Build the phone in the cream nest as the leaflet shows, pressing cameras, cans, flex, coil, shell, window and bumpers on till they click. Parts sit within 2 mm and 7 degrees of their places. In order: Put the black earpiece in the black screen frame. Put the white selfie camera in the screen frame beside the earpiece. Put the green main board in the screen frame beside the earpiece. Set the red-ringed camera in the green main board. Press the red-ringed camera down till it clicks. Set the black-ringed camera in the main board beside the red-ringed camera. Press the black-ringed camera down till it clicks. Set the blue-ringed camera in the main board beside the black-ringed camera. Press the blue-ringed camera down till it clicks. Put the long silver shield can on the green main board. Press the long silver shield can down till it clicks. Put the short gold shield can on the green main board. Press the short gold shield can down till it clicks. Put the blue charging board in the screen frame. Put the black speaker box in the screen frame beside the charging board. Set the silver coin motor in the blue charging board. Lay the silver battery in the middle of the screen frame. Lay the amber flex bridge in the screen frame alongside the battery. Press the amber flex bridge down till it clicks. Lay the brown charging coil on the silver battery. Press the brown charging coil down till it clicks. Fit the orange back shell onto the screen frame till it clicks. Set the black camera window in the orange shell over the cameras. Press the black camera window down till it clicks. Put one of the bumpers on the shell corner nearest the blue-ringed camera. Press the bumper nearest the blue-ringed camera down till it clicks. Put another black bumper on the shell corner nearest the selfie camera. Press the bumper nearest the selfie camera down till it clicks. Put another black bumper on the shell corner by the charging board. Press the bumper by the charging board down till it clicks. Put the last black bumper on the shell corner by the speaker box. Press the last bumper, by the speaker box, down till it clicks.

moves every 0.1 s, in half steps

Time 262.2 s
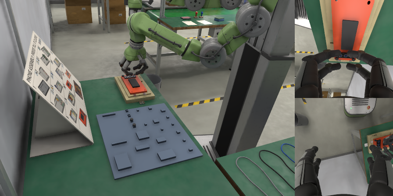C533 R488578544500600500511500401126t518426647i518574647m482574647r482426647e561543544 L489617483490597522408500460013t518514630i518486631m482486630r482514631e568576454

L500504392495490498500t500499500i500501500m500501500r500499500
L502506391495490498500t500499500i500501500m500501500
L500508392495490498500
L500510392492490496500
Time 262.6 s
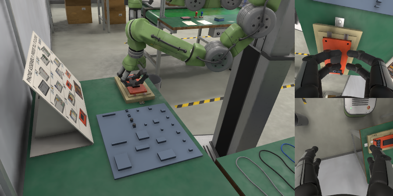C533 R488578544500600500511500401126t518426647i518574647m482574647r482426647e561543544 L489618460490598518411500454011t518514630i518486631m482486630r482513631e570576448

L500510392492490496500
L500510392493490498500
L500512392495490498500
L502514396495490498500
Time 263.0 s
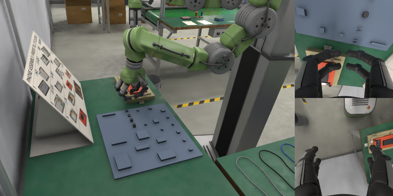C533 R488578544500600500511500401126t518426647i518574647m482574647r482426647e561543544 L489621437491599514415500448011t518514630i518486631m482486630r482513631e570576442

L501516404495492498500
L501516417493494498500
L502514432495494498500
L504514450495494498500
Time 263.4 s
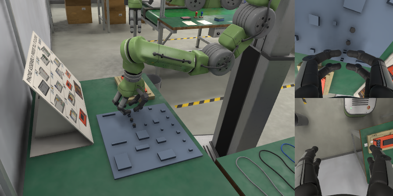C533 R488578544500600500511500401126t518426647i518574647m482574647r482426647e561543544 L490624421493599511417500444011t518514630i518487631m482487630r482513631e567575437

L501512468
L500510483498498501500
L502504493
hold
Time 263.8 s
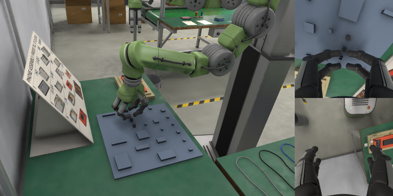C533 R488578544500600500511500401126t518426647i518574647m482574647r482426647e561543544 L490626417493599510418500443011t518514630i518486631m482487630r482513631e567575436

hold
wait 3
L501500502
hold
hold
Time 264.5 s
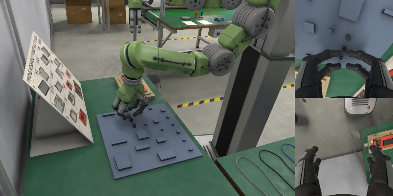C533 R488578544500600500511500401126t518426647i518574647m482574647r482426647e561543544 L490626418493599510418500443011t518514630i518487631m482487630r482513631e567575436

L503498501
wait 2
L502504499
L500510500
L500510500
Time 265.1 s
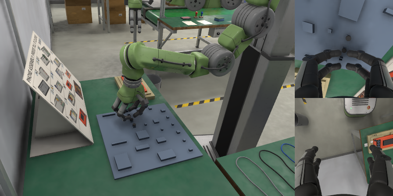C533 R488578544500600500511500401126t518426647i518574647m482574647r482426647e561543544 L489628418493599510418500443011t518514630i518487631m482487630r482513631e567575436

L503508501
L503504501
L503502501
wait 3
Lt500495500i500505500m500505500r500495500
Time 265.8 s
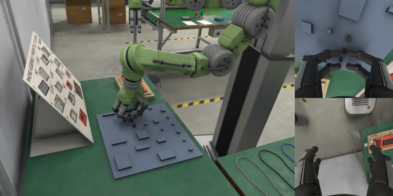C533 R488578544500600500511500401126t518426647i518574647m482574647r482426647e561543544 L490629418493599510418500443011t518514630i518487631m482487630r482513631e567575436

hold
Lt500496500i500505500m500505500r500495500
L502500499t500501500i500501499m500505500r500495500
Lm500505500r500495500
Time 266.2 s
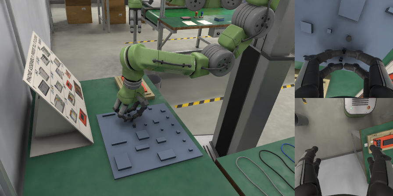C533 R488578544500600500511500401126t518426647i518574647m482574647r482426647e561543544 L490629418493599510418500443005t518510631i518489632m482492630r482508631e567575436

Lt500498499i500504498m500502499r500498499
Lr500499498
Lt500497499i500505499r500498498
hold
hold
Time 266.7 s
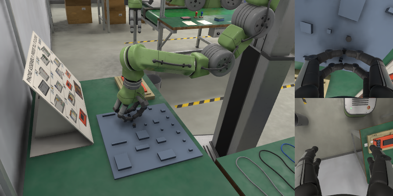C533 R488578544500600500511500401126t518426647i518574647m482574647r482426647e561543544 L490629418493599510418500443005t518511631i518490631m482493630r482507630e567575436

L501490504
L501480508500498500500
L500474525500496500500
L499474547500492500500
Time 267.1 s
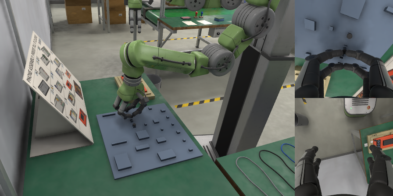C533 R488578544500600500511500401126t518426647i518574647m482574647r482426647e561543544 L489626420492599510419500441005t518511631i518490632m482493630r482506630e567575437

L499474570500488500500
L495476584500484500500
L497482596500484500500
L496486597500484500500
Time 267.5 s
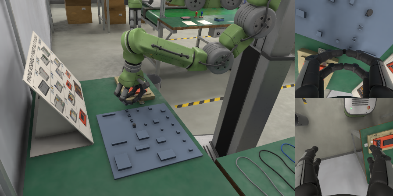C533 R488578544500600500511500401126t518426647i518574647m482574647r482426647e561543544 L488622434492599509425499434005t518511631i518490632m482493630r482506630e568576442

L496490591502484499500
L497494582502484499500
L498500568502488499500
L499504553503490501500
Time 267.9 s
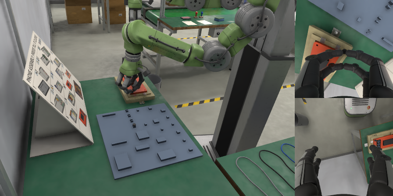C533 R488578544500600500511500401126t518426647i518574647m482574647r482426647e561543544 L487620454491599507433500426005t518511631i518490632m482493630r482506630e568576447

L499508534
L501510521500496500500
L501506510500498500500
L503502501
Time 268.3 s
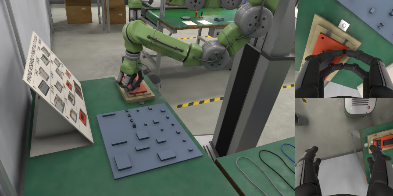C533 R488578544500600500511500401126t518426647i518574647m482574647r482426647e561543544 L487622459491599507436500423005t518511631i518490632m482493630r482506630e568576449

hold
hold
hold
hold
L501502502
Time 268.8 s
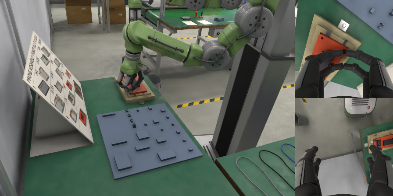C533 R488578544500600500511500401126t518426647i518574647m482574647r482426647e561543544 L487622459490599508436500423005t518511631i518490632m482493630r482506630e568576448

L501504502502500499500
L503504501
L502502499i500505497
L502502499
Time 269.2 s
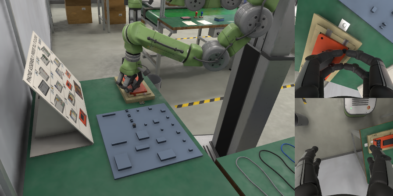C533 R488578544500600500511500401126t518426647i518574647m482574647r482426647e561543544 L487623459491599508436501423005t518511632i518490632m482493630r482506630e568576448

hold
hold
Lt500498499i500504497r500499499
Lt500499500i500501500m500501500
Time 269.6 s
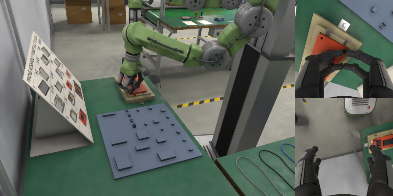C533 R488578544500600500511500401126t518426647i518574647m482574647r482426647e561543544 L487623459491599508436501423005t518511632i518490632m482493630r482506630e568576448

Lt500501500i500499500m500499500r500501500
Lt500502500i500498500m500498500r500501500
Lt500503500i500497500m500498500r500502500
Li500497500m500495500r500505500
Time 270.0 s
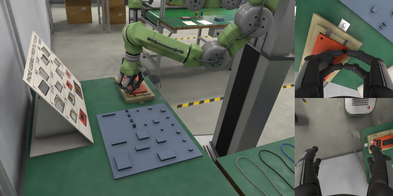C533 R488578544500600500511500401126t518426647i518574647m482574647r482426647e561543544 L487623459491599508436501423009t518513632i518489632m482491630r482508630e568576448

Lt500500499i500498499m500496500
hold
L502498499i500500499r500502500
L502494499
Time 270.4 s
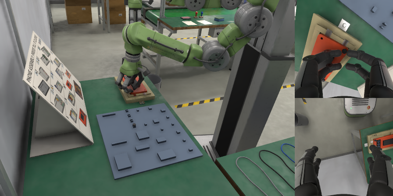C533 R488578544500600500511500401126t518426647i518574647m482574647r482426647e561543544 L487623459491599508436501424011t518513631i518487631m482488630r482512630e568576448

L502488499497500499500
L500488500493500492500
L500492500487500488500
L500500500489500487500
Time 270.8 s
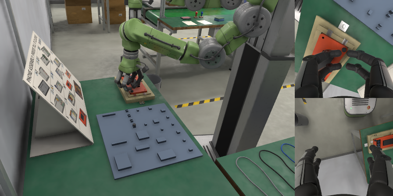C533 R488578544500600500511500401126t518426647i518574647m482574647r482426647e561543544 L487622459497600502436500423010t518513631i518487630m482487630r482513630e565574449

L503508501493500492500
hold
L502502499
hold
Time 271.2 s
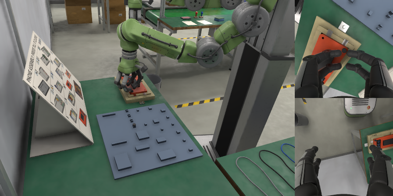C533 R488578544500600500511500401126t518426647i518574647m482574647r482426647e561543544 L487623459499600501436500424010t518513631i518487630m482487630r482513630e563574450

hold
L502500499t500497500i500503500m500503500r500498500
L502502499t500495500i500505500m500505500r500495500
L502504499t500495500m500505500
L504504499t500496500i500505500m500505500r500495500
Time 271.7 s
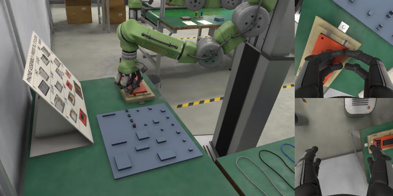C533 R488578544500600500511500401126t518426647i518574647m482574647r482426647e561543544 L487623459499600501436500424002t518509631i518491630m482491631r482509630e563574450

L504508499t500496500i500505500m500505500r500495500
L506512498t500501500i500501500m500501500r500499500
L508518499t500498499i500504498m500504498r500496498
L510524499t500496498i500508496m500508495r500492495
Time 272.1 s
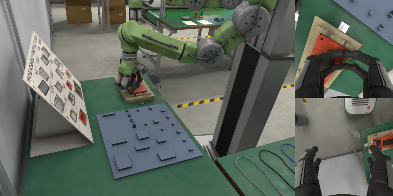C533 R489578544500600500511500401126t518426647i518574647m482574647r482426647e561543544 L487624459499600500436499424000t518507629i518493629m482494631r482507631e563574450

L510526499t500493497i500510495m500511493r500489493
L509524497t500494498
L509524497
L508522497
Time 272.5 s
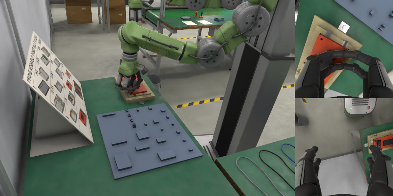C533 R489578544500600500511500401126t518426647i518574647m482574647r482426647e560543544 L487625459498600500436499423000t518506627i518494628m482495630r482506630e563574450

L506508498
L501494497503500501500
L499482498510500511500
L501472497518500521500
